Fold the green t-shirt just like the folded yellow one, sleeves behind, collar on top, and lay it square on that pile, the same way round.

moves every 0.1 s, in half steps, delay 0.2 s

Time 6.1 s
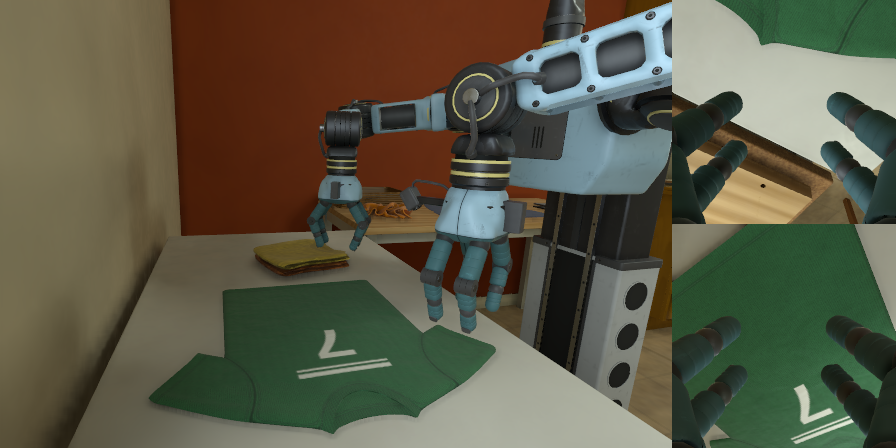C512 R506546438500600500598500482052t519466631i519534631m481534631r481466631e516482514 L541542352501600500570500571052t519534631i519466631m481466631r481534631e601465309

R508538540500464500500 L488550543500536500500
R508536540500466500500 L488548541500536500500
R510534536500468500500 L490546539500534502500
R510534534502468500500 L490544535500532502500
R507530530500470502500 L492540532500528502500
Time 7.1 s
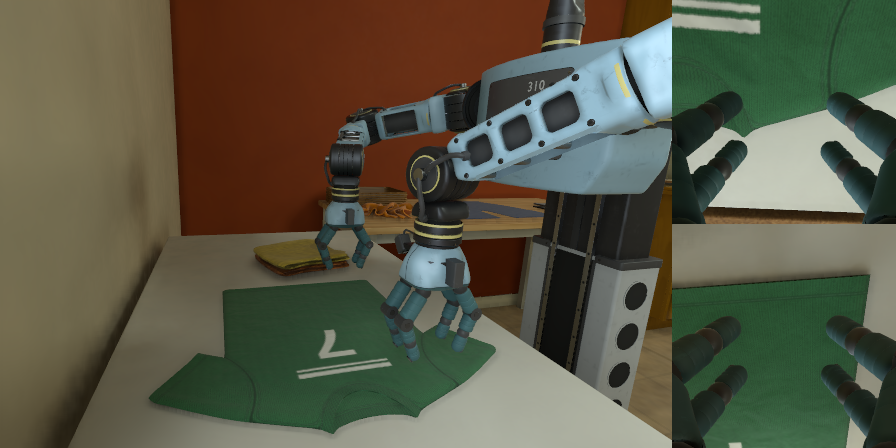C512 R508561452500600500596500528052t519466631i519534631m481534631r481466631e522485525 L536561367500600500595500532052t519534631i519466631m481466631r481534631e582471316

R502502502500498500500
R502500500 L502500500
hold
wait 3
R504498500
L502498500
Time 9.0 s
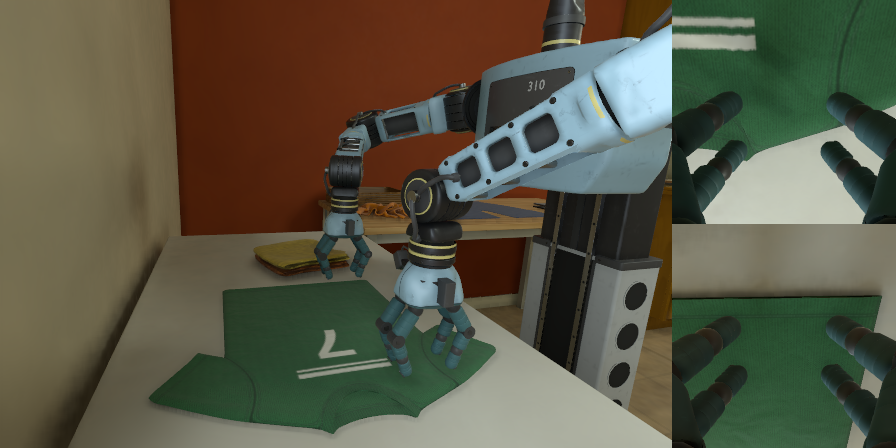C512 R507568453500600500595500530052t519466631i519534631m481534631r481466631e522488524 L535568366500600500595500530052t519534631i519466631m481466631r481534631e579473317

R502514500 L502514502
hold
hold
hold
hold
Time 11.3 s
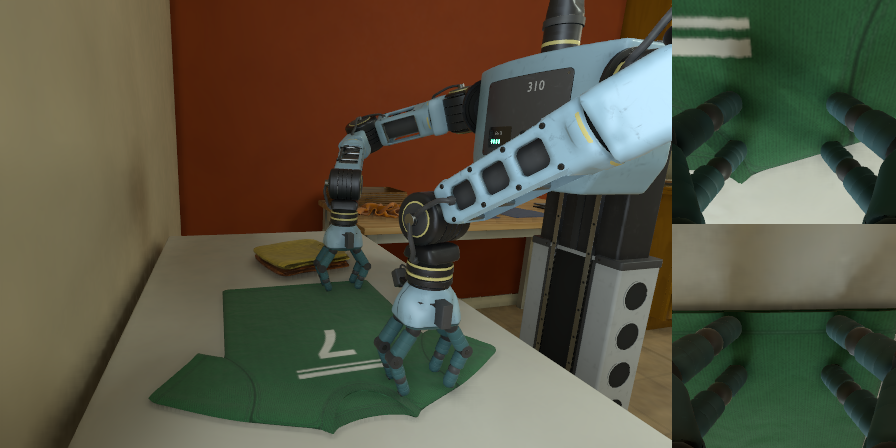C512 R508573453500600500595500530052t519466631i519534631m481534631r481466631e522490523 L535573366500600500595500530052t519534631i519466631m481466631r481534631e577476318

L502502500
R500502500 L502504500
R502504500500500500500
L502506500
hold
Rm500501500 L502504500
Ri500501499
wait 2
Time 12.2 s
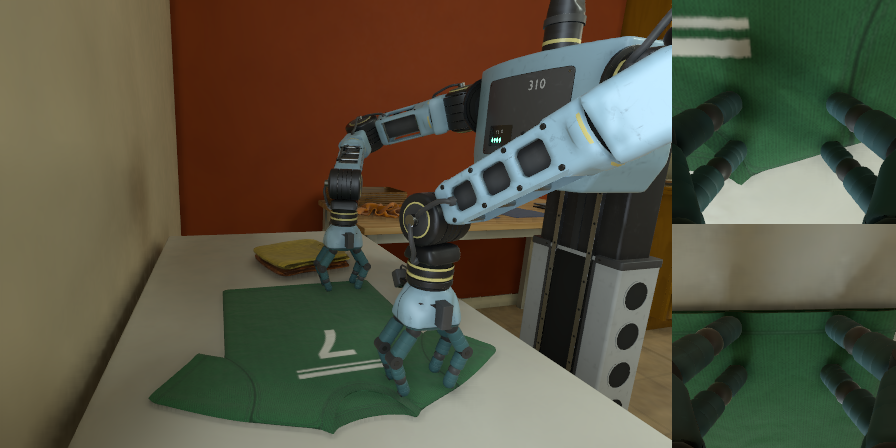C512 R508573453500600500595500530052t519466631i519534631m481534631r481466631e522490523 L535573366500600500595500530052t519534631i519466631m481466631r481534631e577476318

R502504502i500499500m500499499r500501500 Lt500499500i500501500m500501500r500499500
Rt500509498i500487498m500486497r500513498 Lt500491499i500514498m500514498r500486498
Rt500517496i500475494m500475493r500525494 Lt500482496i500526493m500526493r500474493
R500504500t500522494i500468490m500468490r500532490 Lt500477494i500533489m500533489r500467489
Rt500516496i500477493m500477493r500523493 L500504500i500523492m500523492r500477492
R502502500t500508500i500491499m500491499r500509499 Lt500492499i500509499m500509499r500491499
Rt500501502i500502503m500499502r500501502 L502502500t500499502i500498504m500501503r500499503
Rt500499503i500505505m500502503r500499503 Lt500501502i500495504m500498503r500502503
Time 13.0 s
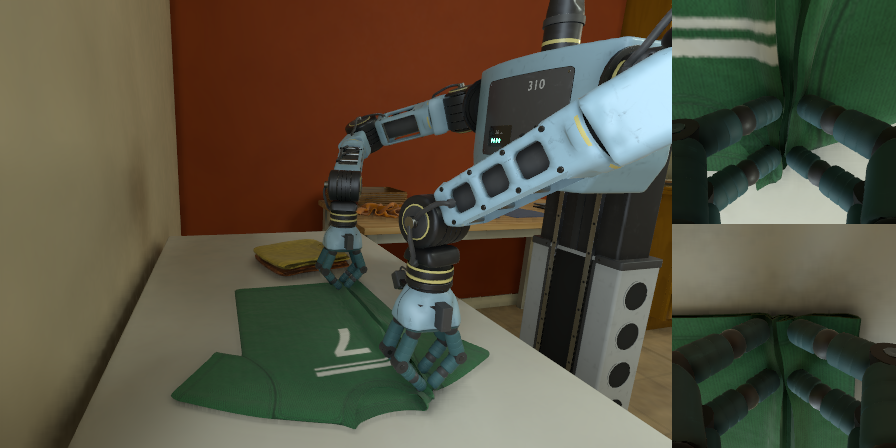C512 R507573453500600500595500530003t519487626i519506624m481509625r481491625e522490523 L535574366500600500595500530002t519513626i519494623m481491625r481509625e577476319

R502504500i500505504r500498502 L502504500t500501502i500495503m500498502r500503502
Rt500499502i500505503m500503503r500497502 Lt500502502i500495503m500497502r500503502
R502506500i500504502m500503502 Lt500502502i500495503m500496502r500504502
Ri500504502m500503502 L502506500t500503502m500496502
Rt500498501i500504502r500497501 Li500496502m500496502
R502506500t500495501i500507502m500506502r500494502 L502506500t500506502i500494502m500494502r500505502
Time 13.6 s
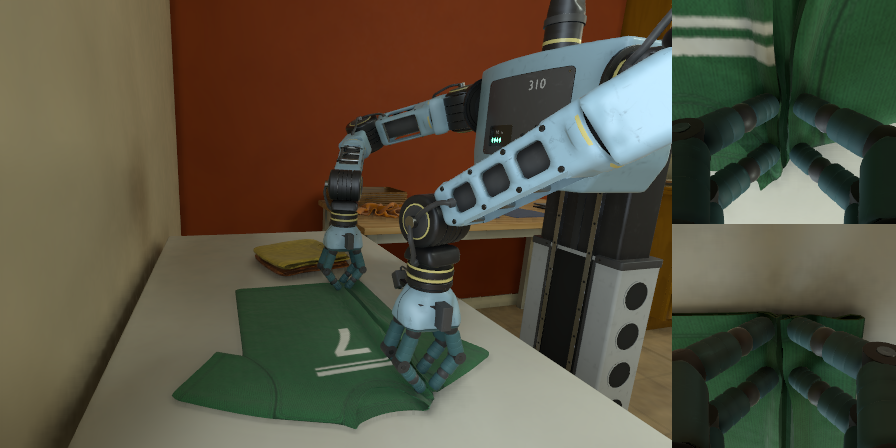C512 R508573453499600500595501530008t519487629i519511629m481511629r481488629e522490522 L535573367500600500595500530008t519513629i519488629m481488629r481513629e577476318

Rt500490501i500512502m500512502r500489502 Lt500511502i500489502m500489502r500510502
Rt500487502i500514502m500515502r500487502 Lt500513502i500486502m500486502r500513502
R502504500t500488502i500514502m500514502r500487502 L502506500t500512502i500486502m500486502r500513502
Rt500490501i500513501m500513501r500489501 L502506500t500510501i500488501m500488501r500511501
Rt500492501i500511501m500511501r500491501 Lt500509501i500490501m500490501r500509501
R500506502i500509501r500493501 L500504498i500492501m500492501r500508500
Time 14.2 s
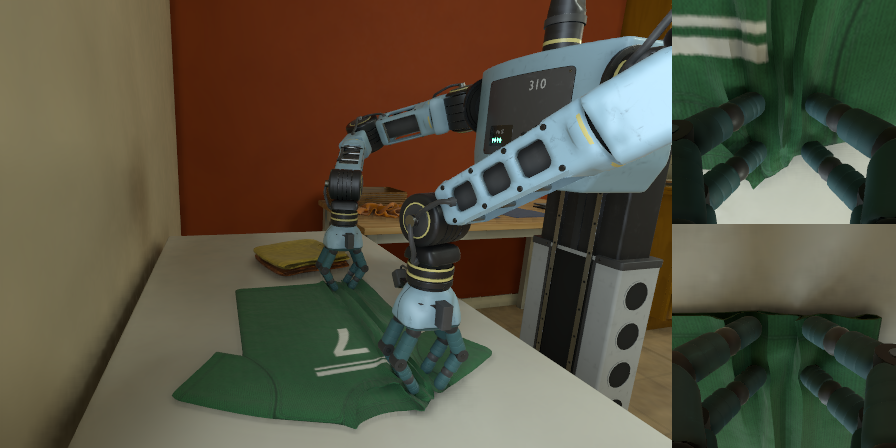C512 R508573453499600500595501530030t519476631i519522630m481523630r481477631e522490522 L535573367500600500595500530029t519523631i519477630m481477630r481523631e577476318

Rt500499500i500502500m500502500r500499500 Lt500502501i500497501m500497501r500502500
Rt500512497i500482496m500482496r500518495 L502506500498500500500t500489498i500516497m500516497r500483496
R500504502t500524492i500465487m500465487r500535486 L502506500t500477493i500533488m500533488r500465487
Rt500530487i500456477m500456477r500543476 L502504500t500469486i500544476m500544476r500455476
R502502500t500523489i500466480m500466480r500533480 Lt500476489i500534481m500533481r500467481
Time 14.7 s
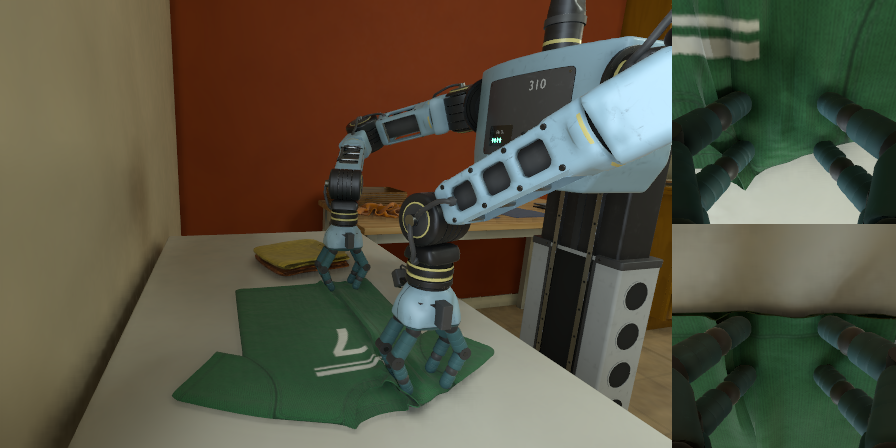C512 R508573453500600500595500530028t519477630i519522629m481522629r481479629e522490523 L535573367500600500595500530029t519524630i519478630m481477630r481522630e577476319

Rt500513496i500482492m500479490r500520490 L502500500t500487496i500517492m500520491r500480491
R504502500t500507499i500490497m500487496r500512496 L502502500t500493499i500509497m500511496r500488496
R502504500t500503501i500496500m500493499r500507499 L502506500t500497501i500504500m500506499r500493499
Rt500502501i500499501m500497500r500504500 L502506500t500498501i500502501m500503500r500496500
Rt500500502i500501502m500499501r500502501 Lt500500502i500499502m500501501r500499501
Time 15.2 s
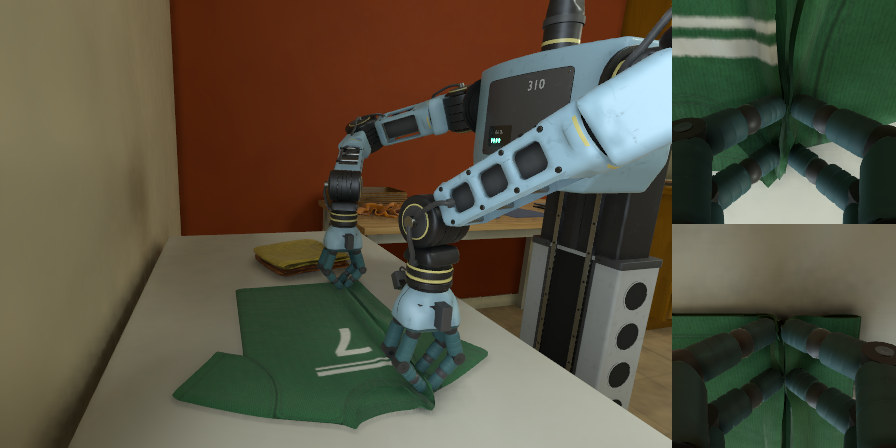C512 R508573453500600500595500530001t519489627i519506626m481508627r481492627e522490523 L535574366500600500595500530002t519511628i519493626m481491627r481509627e577476319

R502506500t500499501i500502502m500501501r500500501 Lt500501501i500498502m500500501r500500501
Rt500499501i500503501m500501501r500499501 Lt500502501m500499501r500501501
Ri500503501m500502501r500498501 Lt500502501i500498501m500498501
Rt500497502i500505502m500504502r500496502 L502506500t500504502i500496502m500496502r500503501
R502506500t500494502i500507502m500507502r500492502 Lt500507502i500492502m500493502r500507502
Rt500492502i500509502m500509502r500490502 L502504500t500508502i500491502m500492502r500509502
R500506500t500492502i500509502m500510502r500490502 Lt500508502i500491502m500491502r500508502
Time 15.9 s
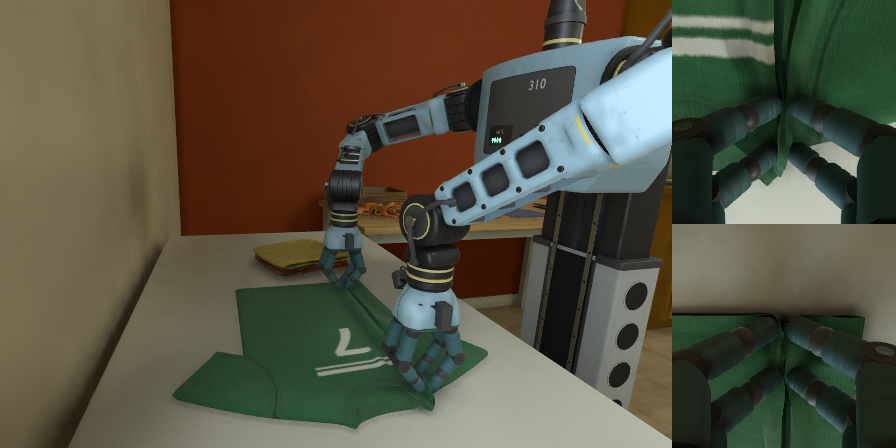C512 R508573453499600500595501530006t519489629i519511629m481510629r481490629e522490522 L535573367500600500595500530006t519512629i519489629m481489629r481511629e577476319

R500506500t500492502i500508502m500509502r500491502 Lt500508502i500492502m500492502r500508501
Rt500497501i500503501m500503501r500497501 Lt500503501i500497501m500497501r500502500
R502504502t500504499i500493498m500493498r500508498 Lt500496499i500507498m500508498r500492497
Rt500512496i500481493m500481493r500519493 Lt500488496i500518493m500519493r500480492
Rt500519492i500472486m500471486r500529486 Lt500481492i500528486m500529486r500470486
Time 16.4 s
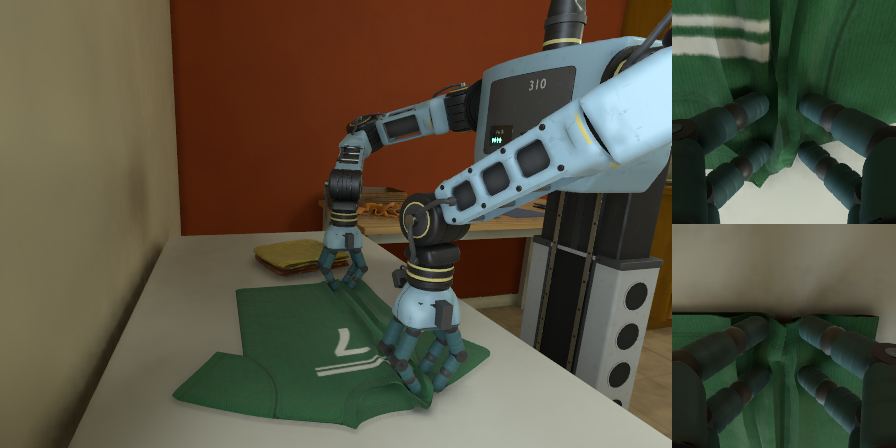C512 R508573453499600500595501530017t519483630i519517630m481517630r481482630e522490522 L535573367500600500595500530018t519517630i519483630m481483630r481518630e577476319

R500504500t500521489i500470481m500470481r500530481 L502502500t500479489i500531481m500530481r500469481
Rt500517491i500475485m500474484r500527484 L502502500t500482491i500526484m500527483r500472483
R502504500t500515492i500478487m500476486r500524486 Lt500484493i500523487m500525485r500474485
Rt500514494i500480489m500478488r500522488 L502504500t500485493i500521488m500523486r500476486
Rt500513495i500481490m500479489r500521489 Lt500486494i500520490m500522488r500478488
Rt500512495i500482491m500480490r500519490 Lt500488495i500518491m500520490r500480490
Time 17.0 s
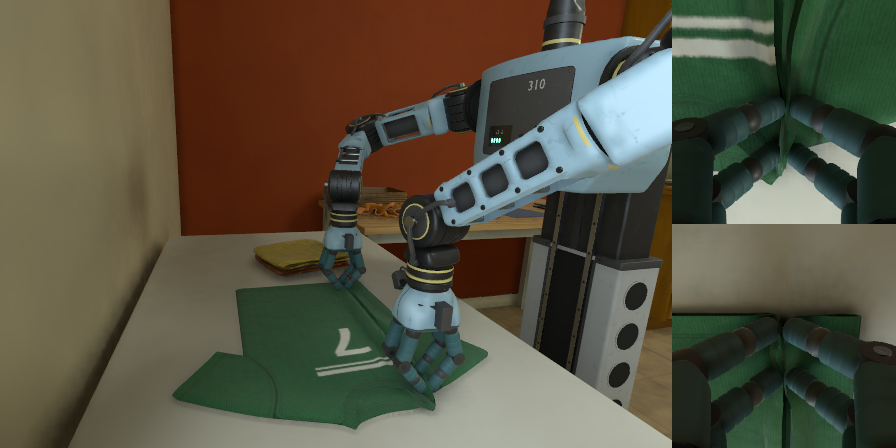C512 R508573453500600500595500530001t519490628i519507628m481508628r481491628e522490523 L535573367500600500595500530001t519510628i519493628m481491628r481508628e577476319

R502506500i500483492m500482491r500518491 L500506500t500490495i500516492m500518491r500482491
Rt500510496i500485493m500484492r500516492 Lt500491496i500514493m500516492r500484492
Rt500513494i500481490m500480489r500520489 Lt500488495i500518491m500520490r500480490
Rt500521488i500471480m500469479r500531479 L502504500t500480489i500528481m500530479r500469479
R502504500t500522487i500469478m500467477r500533477 Lt500478487i500531478m500533476r500467476
Rt500523487i500468477m500467476r500534476 Lt500477487i500532477m500534475r500466475
Rt500523486i500468476
R502506500m500466475r500534475 L502506500
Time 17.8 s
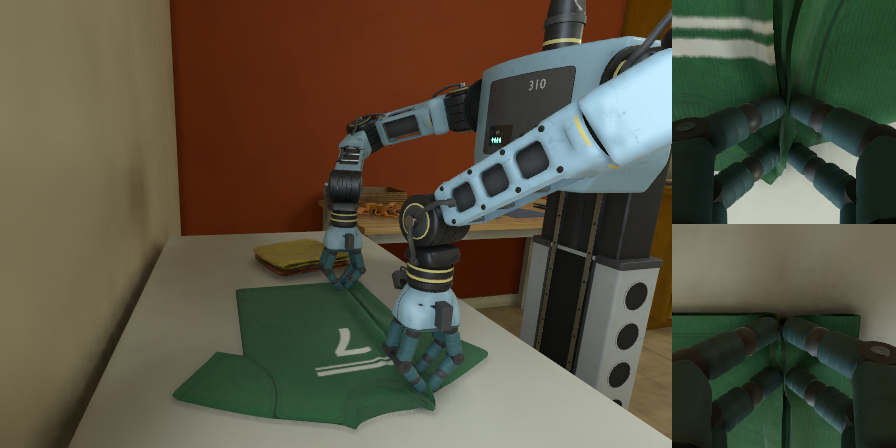C512 R508573453500600500595501530000t519490628i519507628m481508628r481491628e522490522 L535573367500600500595500530000t519509628i519493627m481492629r481508628e577476319

hold
R502504500 L500504500
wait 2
R500498502502500498500 L500498498
R500492502 L500492498
R498484500 L498484498502500500500
R498476500 L498476498t500477486
R496470498 L496468498
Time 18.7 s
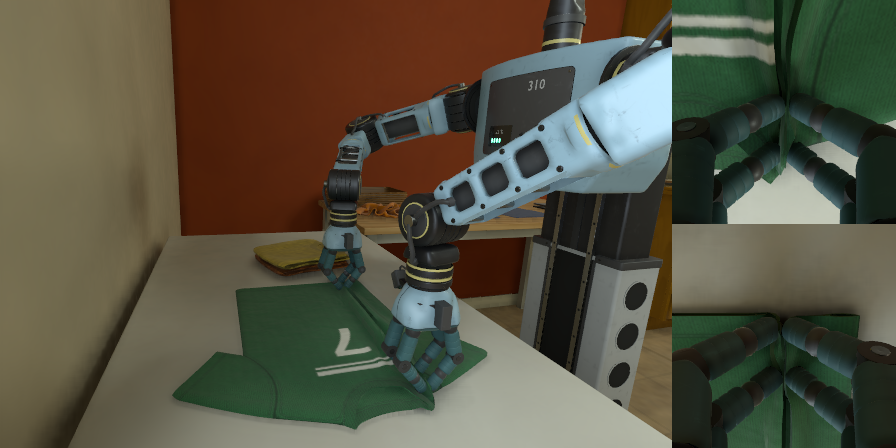C512 R507572453501600501595499530000t519490628i519507628m481508628r481491628e522490522 L534573366500600500595500530000t519509629i519493627m481492629r481508628e577476318

R494466498 L494466496
R488464497 L490464496
R486462497 L486462495
R484460495 L484460495
R484462495 L482460495
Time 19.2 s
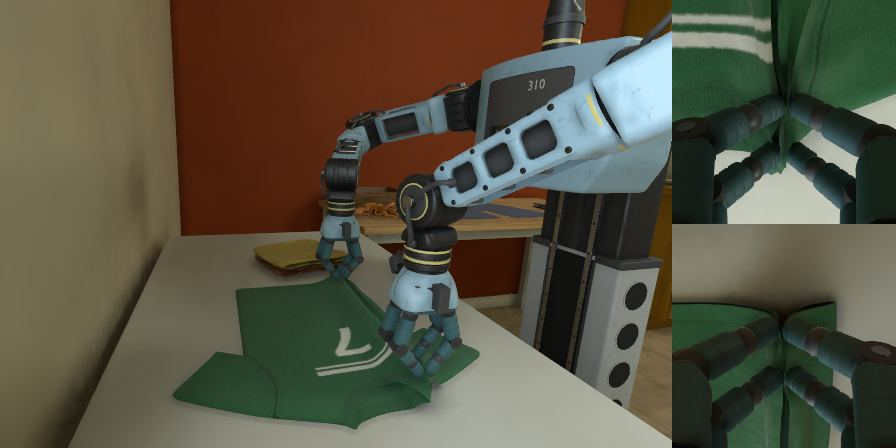C512 R505566452500600501595499530000t519490628i519507628m481508628r481491628e522487523 L533566366500600500595500530000t519509629i519493627m481492629r481508628e579473317

R482462495 L484462495
R482464495 L484466495
R488474497 L488474497
hold
hold
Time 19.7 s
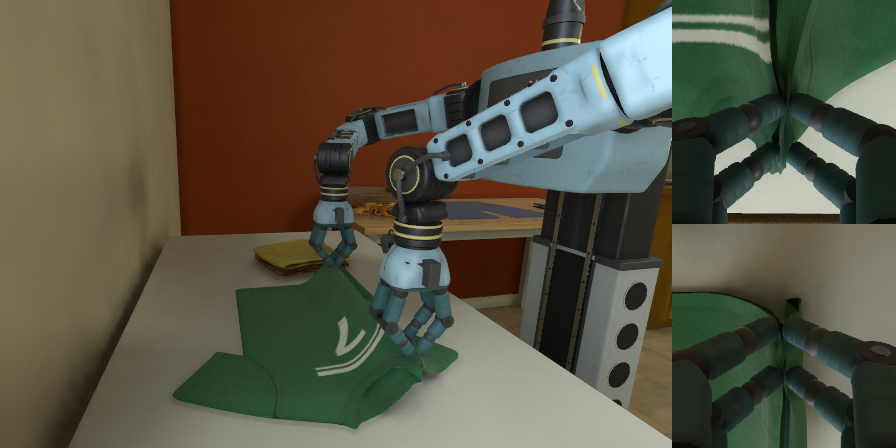C512 R501558451501600501595499530000t519490628i519507628m481508628r481491628e521485523 L529558364500600500595500530000t519509629i519493627m481492629r481508628e580470317

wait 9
R496492498498500500500 L496492498
R490484496 L492484496498500500500
R482478495 L484478495
R480476495 L480476493
R476476493 L476476491
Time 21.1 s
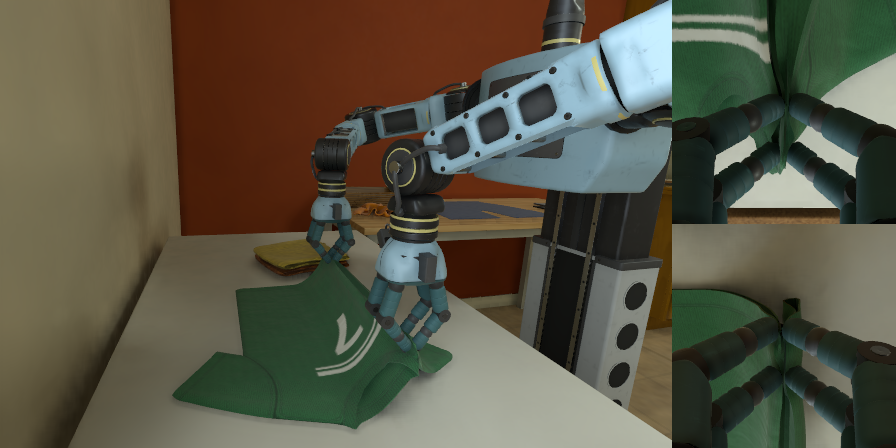C512 R500556450501600500595499530000t519490628i519507628m481508628r481491628e520484522 L527556364500600500595500530000t519509629i519493627m481492629r481508628e579469317

R474474491 L474474491e492486506
R469472489 L469472489e486486511
R469470489500500502500 L469470489
R467468490 L467468490
R465466490 L467466490
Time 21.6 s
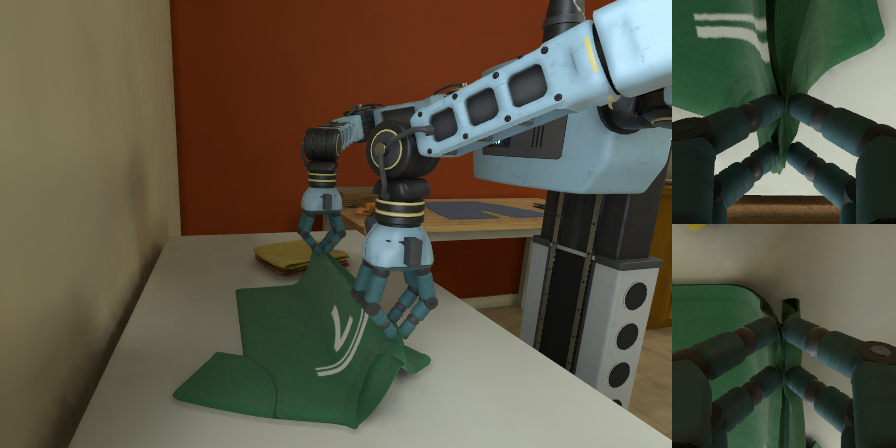C512 R494551449501600500595499530000t519490628i519507628m481508628r481491628e519483520 L522551362500600500595500530000t519509629i519493627m481492629r481508628e577467319

R465466490 L465466490
R465466490 L465466488
R465466490 L465466490
R465466490e489482479 L465466490
R465468490 L465468490
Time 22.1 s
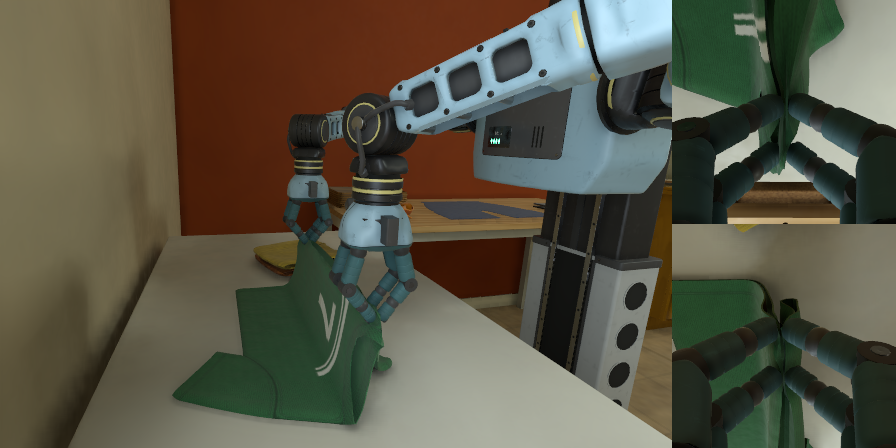C512 R486544446500600500595500530000t519490628i519507628m481508628r481491628e517481516 L513544359500600500595500530000t519509629i519493627m481492629r481508628e575465320

R467468490 L467468490
R469468489 L469470489
R472470491 L471470489
R474474491 L474472491
R476476493 L476474493500500502500
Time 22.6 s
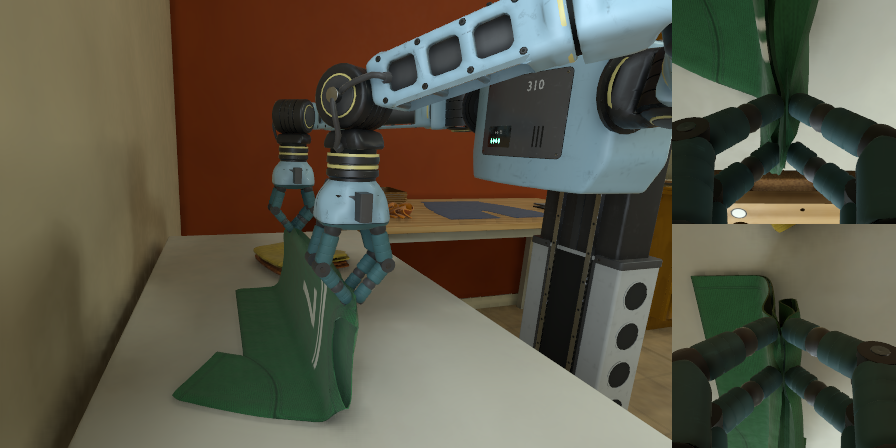C512 R480538444500600500595500530000t519490628i519507628m481508628r481491628e515477512 L507538357500600500595500530000t519509629i519493627m481492629r481508628e572464323

R478478493 L478478493
R482480495 L482482493
hold
R496492498
hold
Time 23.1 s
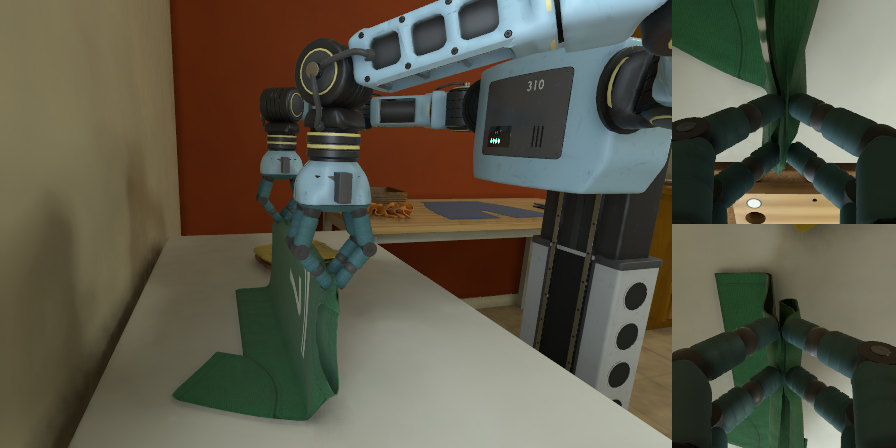C512 R474533442500600500595500530000t519490628i519507628m481508628r481491628e513476509 L501533356500600500595500530000t519509628i519493627m481492629r481508628e570463325

L502498502
hold
hold
L502498500
hold
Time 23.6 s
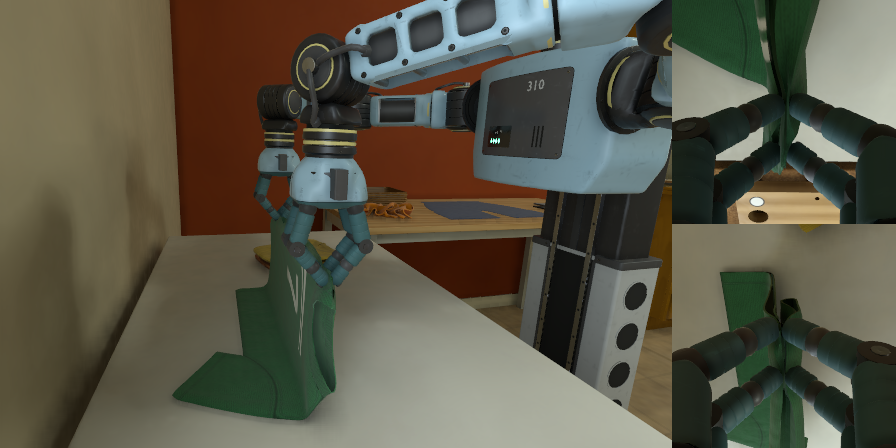C512 R474533442500600500595500530000t519490628i519507628m481508628r481491628e513476508 L501533356500600500595500530000t519509628i519493627m481492629r481508628e570463325

hold
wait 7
R504506502 L504504502
R508512504500500502500 L508510504500500502500
R510518504498500504500 L510516504e500500500
R512518503498500506500 L512518503498500504500
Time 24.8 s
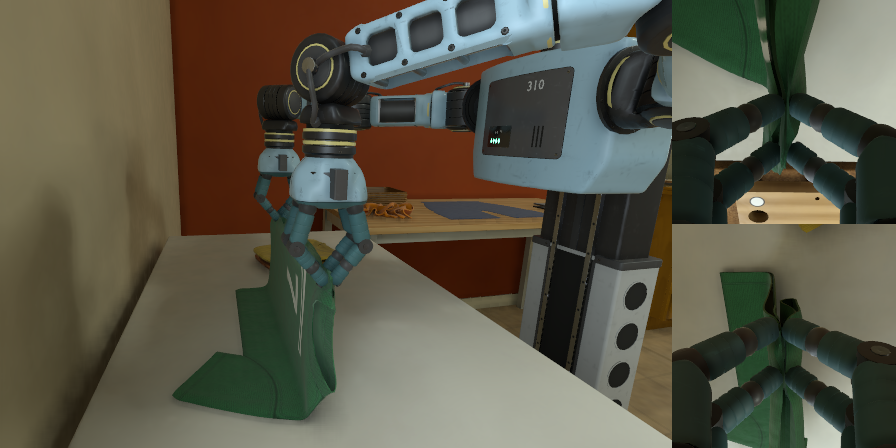C512 R474534442500600500595500530000t519490628i519507628m481508628r481491628e514476509 L501534356500600500595500530000t519509628i519493627m481492629r481508628e570463325

R514520503498500506500 L514518503498500506500
R516520505498500506500 L516520505498500506500
R516520505498500506500 L516520503498500506500
R518520505498500506500 L518522505498500506500r500466474
R520520507498500506500 L520520505498500506500
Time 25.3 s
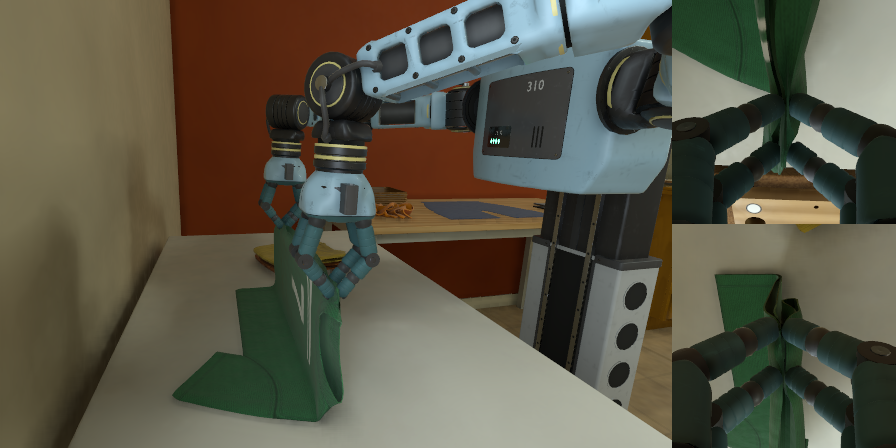C512 R476538443495600499595505530000t519490628i519507628m481508628r481491628e515478512 L504538357496600499595504530000t519509628i519493627m481492629r481508628e572463323

R522520509496500506500 L524520507498500508500
R526520509496500506500 L526518507496500508500
R528518509496500508500 L528518509496500508500
R532518508498500508500 L531518511498500508500
R533518510498500508500 L533520510498500508500
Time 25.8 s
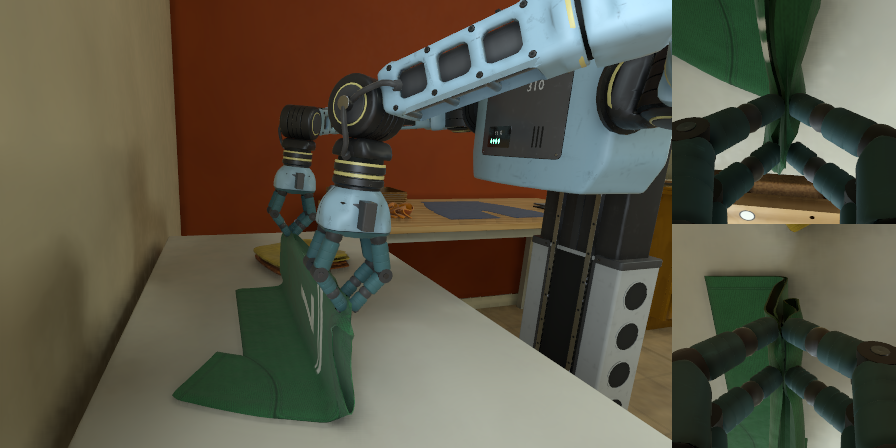C512 R481542444491600497595510530000t519490628i519507628m481508628r481491628e517480516 L508542358491600497595510530000t519509628i519493627m481492629r481508628e575464321

R535520510498500508500 L535520510498500508500
R535520512496500508500 L535520510496500508500
R535522510496500508500e513504523 L535520510496500508500
R533522510496500508500e513504523 L535522510496500510500
R533524510496500510500e511502518 L535524510498500510500
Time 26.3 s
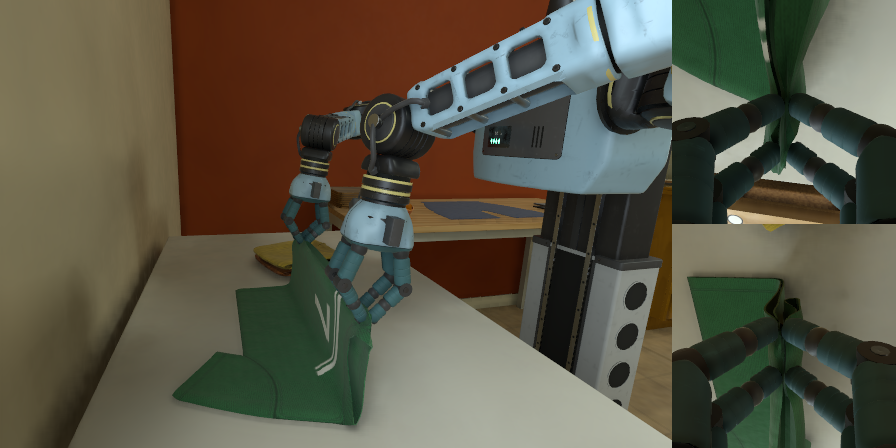C512 R487547447484599495594516530000t519490628i519506628m481508628r481491628e519481522 L514547360485599495594516530000t519509628i519493627m481492629r481508628e579465318

R533524510496500510500 L535526510498500510500
R533524510496500510500 L533524510498500508500e510506494
R533526510498500508500 L533524510496500508500e504504498
R533526510498500508500 L531526511496500508500
R531526511498500508500 L533526510496500510500m500534474
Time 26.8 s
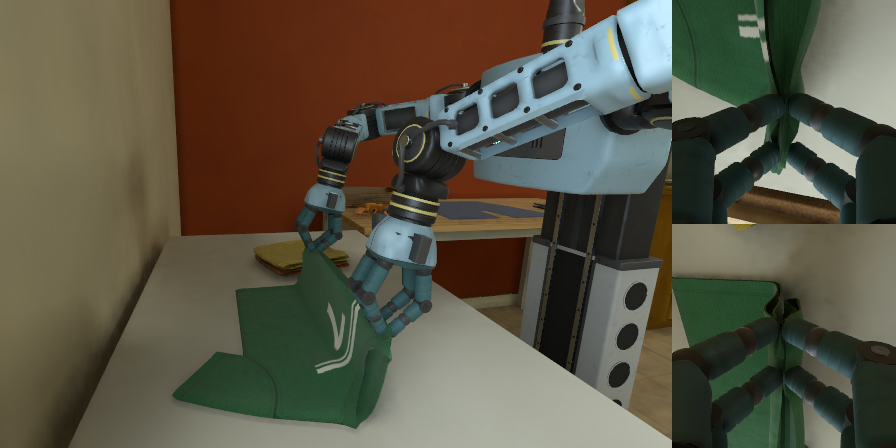C512 R494552448478597493593524529000t519490628i519506628m481508628r481491629e522482526 L521552362478597493593523529000t519509628i519493628m481492629r481508628e582467316

R531526511496500510500 L530526509498500510500
R532526508496500510500 L532526508498500510500
R532526508496500510500 L532528508496500508500
R533526510496500508500 L533526510496500508500e508524494
R531526511496500508500 L531526511496500510500e512534491
